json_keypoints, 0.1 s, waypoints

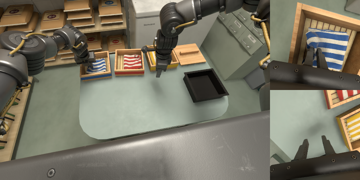R 499 -210 151, 0 -1 -100, 96 -26 0, 40. L 705 181 44, 21 1 -98, 1 -100 0, 11. Camera 115 -12 686, 48 -9 -87, -18 -98 0
{"right": {"points": [499.4, -209.2, 271.4, 470.5, -202.0, 151.4, 528.4, -217.8, 151.5]}, "left": {"points": [679.7, 179.8, 161.4, 705.2, 165.0, 44.0, 705.0, 196.0, 44.2]}}

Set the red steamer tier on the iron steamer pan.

{"right": {"points": [499.4, -209.5, 271.0, 470.4, -202.3, 150.9, 528.4, -218.1, 151.0]}, "left": {"points": [679.7, 184.9, 161.1, 705.4, 163.5, 43.8, 705.1, 207.6, 44.0]}}
